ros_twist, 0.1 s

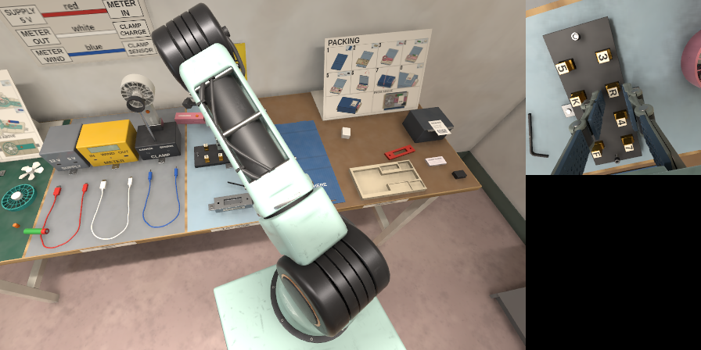R 627 39 50, 1 1 -100, 98 -18 1, 29. Base. Camera -14 110 755, 52 -19 -83, -35 -94 0

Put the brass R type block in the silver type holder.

twist: {linear: {x: 0.000, y: -0.001, z: -0.005}, angular: {x: 0.00, y: 0.00, z: 0.00}}
gripper: {position: 0.029}
cmd_vel: {linear: {x: 0.000, y: 0.000}, angular: {z: 0.00}}
